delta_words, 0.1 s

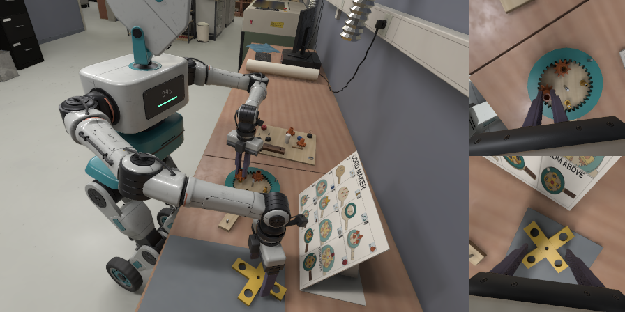R 124 686 398, 0 100 0, 19 0 -98, 98. L 80 666 809, 0 100 0, 86 0 -51, 19. Base. Camera 730, 5 59 81, 100 -8 0

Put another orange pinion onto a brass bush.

R right 0 L down 3 ccw 13 close 19 B500500500
